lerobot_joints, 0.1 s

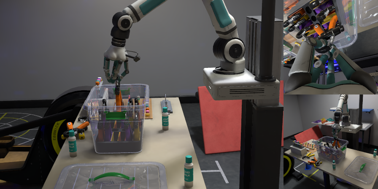R joints -19 16 104 -9 49 13, 595 153 319, 22 -5 -97, 96 21 21, 16, tips 0 -27 147, 7 -3 151, 7 9 149, -5 8 149, -5 -3 150. Torso joints 691. Base. Camera 449 1919 718, 1 -97 -26, -100 0 -3
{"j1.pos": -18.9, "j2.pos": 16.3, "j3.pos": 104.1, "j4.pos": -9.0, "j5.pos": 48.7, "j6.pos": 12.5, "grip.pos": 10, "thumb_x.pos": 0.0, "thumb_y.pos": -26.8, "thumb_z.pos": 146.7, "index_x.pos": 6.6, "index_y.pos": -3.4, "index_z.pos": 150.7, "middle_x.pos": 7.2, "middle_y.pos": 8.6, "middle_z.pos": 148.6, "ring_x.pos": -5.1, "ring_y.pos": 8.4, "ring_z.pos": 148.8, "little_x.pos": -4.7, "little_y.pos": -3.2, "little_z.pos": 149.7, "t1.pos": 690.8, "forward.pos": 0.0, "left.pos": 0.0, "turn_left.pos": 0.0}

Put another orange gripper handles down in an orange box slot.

{"j1.pos": -18.9, "j2.pos": 19.9, "j3.pos": 105.3, "j4.pos": -9.7, "j5.pos": 45.2, "j6.pos": 13.5, "grip.pos": 1, "thumb_x.pos": 0.0, "thumb_y.pos": -23.9, "thumb_z.pos": 145.6, "index_x.pos": -3.4, "index_y.pos": 1.5, "index_z.pos": 145.7, "middle_x.pos": 1.2, "middle_y.pos": 1.4, "middle_z.pos": 143.5, "ring_x.pos": -0.4, "ring_y.pos": 0.4, "ring_z.pos": 144.3, "little_x.pos": 3.9, "little_y.pos": 1.6, "little_z.pos": 145.0, "t1.pos": 690.9, "forward.pos": 0.0, "left.pos": -0.1, "turn_left.pos": 0.0}
